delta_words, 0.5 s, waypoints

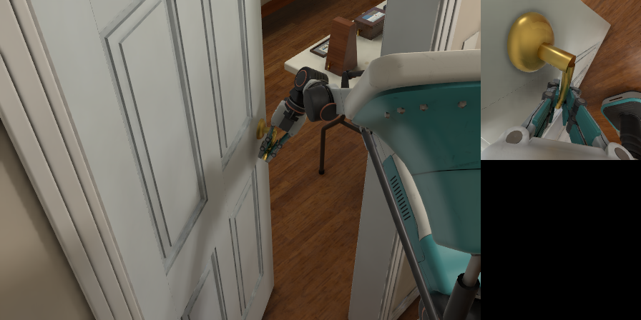R 5 1080 1199, -52 83 -18, 84 46 -30, 13. Camera 1996, -5 68 73, 100 7 0

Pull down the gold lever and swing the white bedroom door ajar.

R left 43 up 3 away 19 ccw 5 close 12
